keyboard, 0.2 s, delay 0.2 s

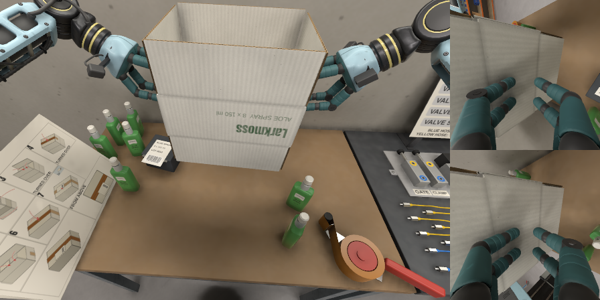R 177 259 389, -76 64 9, 64 76 -8, 20, tips 19 -16 129, 19 20 131, -19 21 131, -19 -15 129. L -145 260 425, 76 64 -9, -64 77 7, 28, tips 18 22 131, 19 -22 131, -19 -23 131, -19 22 131. Base. Head 0 49. Camera 647, 0 75 66, 100 0 0

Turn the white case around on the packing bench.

R> d1 f1 w1 z6 L> d1 w1 z7 B -3 2 0.3
